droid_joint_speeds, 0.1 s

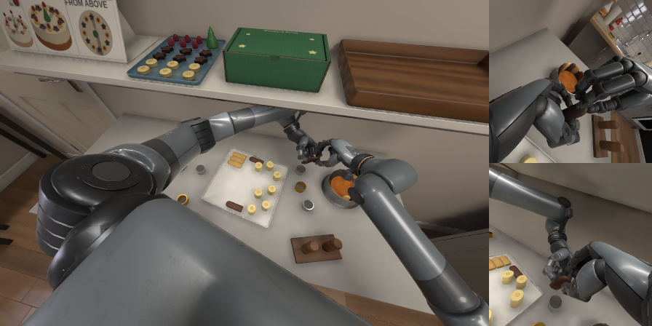R joints 20 44 -40 122 36 -45 36, 539 -20 190, 9 44 -89, 84 45 31, 20, tips 17 30 123, 25 66 124, 6 66 124, -13 40 66. L joints 51 30 -46 66 112 -78 21, 537 -3 148, -82 -48 -32, -58 65 49, 12, tips 17 -26 107, 26 -65 109, 6 -43 70, -13 -40 63. Torso joints 736. Base. Head 30 56. Camera 112 36 659, 48 28 -83, 50 -87 0

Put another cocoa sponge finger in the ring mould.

[-0.02, -0.06, -0.05, -0.06, -0.08, 0.04, 0.00, 0.83, 0.001, 0.020, -0.002, 0.000, 0.000, 0.000, 0.000, 0.000, 0.000, 0.000, 0.000, -0.018, 0.00, 0.00, 0.00, 0.01, 0.00, 0.00, 0.01, 0.90, 0.000, 0.000, 0.000, 0.000, 0.000, 0.000, 0.000, 0.000, 0.000, 0.000, 0.000, 0.000, 0.000, 0.000, 0.000, 0.00, 0.00, 0.00]
